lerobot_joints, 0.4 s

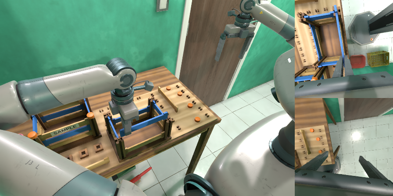R joints 106 72 -81 102 -80 112 -126, 506 -499 264, 0 0 -100, -37 -93 0, 128. L joints 110 41 -94 133 107 -87 -4, 426 155 186, 0 0 -100, -100 9 0, 6. Torso joints 626. Camera 61 303 713, 62 -40 -68, -54 -84 1
{"right_j1.pos": 105.9, "right_j2.pos": 72.1, "right_j3.pos": -80.9, "right_j4.pos": 102.1, "right_j5.pos": -79.5, "right_j6.pos": 112.5, "right_j7.pos": -126.0, "right_grip.pos": 100, "left_j1.pos": 109.7, "left_j2.pos": 40.6, "left_j3.pos": -93.7, "left_j4.pos": 132.7, "left_j5.pos": 107.0, "left_j6.pos": -86.8, "left_j7.pos": -4.1, "left_grip.pos": 5, "t1.pos": 625.8}

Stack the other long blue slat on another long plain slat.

{"right_j1.pos": 105.9, "right_j2.pos": 72.1, "right_j3.pos": -80.9, "right_j4.pos": 102.1, "right_j5.pos": -79.5, "right_j6.pos": 112.5, "right_j7.pos": -126.0, "right_grip.pos": 100, "left_j1.pos": 108.5, "left_j2.pos": 40.7, "left_j3.pos": -94.4, "left_j4.pos": 133.2, "left_j5.pos": 105.4, "left_j6.pos": -86.2, "left_j7.pos": -3.7, "left_grip.pos": 0, "t1.pos": 625.8}
